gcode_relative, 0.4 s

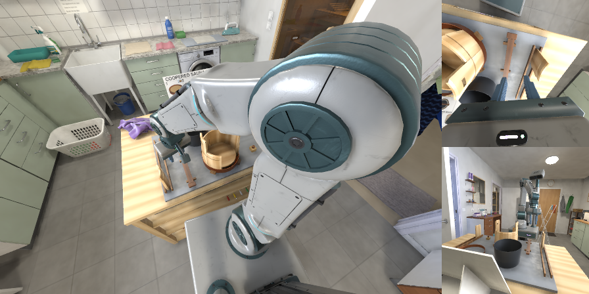R 375 188 1071, 23 9 -97, -39 92 0, 36. Base. Head -18 51. Camera -4 126 1548, 60 -20 -78, -31 -95 0

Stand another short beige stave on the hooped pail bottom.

G91 G1 X-1.0 Y66.1 Z-33.2 A0.1 B-0.6 C-12.4 S35.6
